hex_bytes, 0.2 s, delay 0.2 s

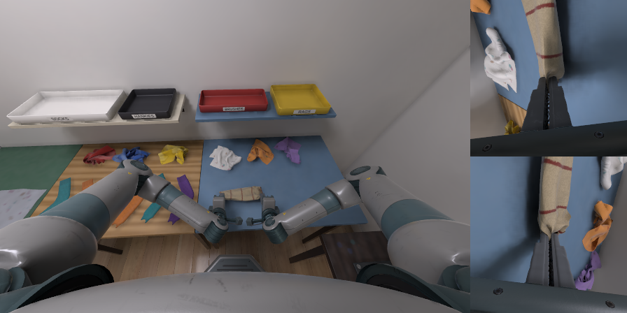R 140 764 338, 0 64 77, 0 -77 64, 2. L -68 765 339, 0 65 76, 0 76 -65, 3. Base. Head 0 52. Camera 807, 0 79 62, 100 0 0

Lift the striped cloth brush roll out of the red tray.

7FC7EE7FE800800800DD0806807802815800801E5E800800800800800
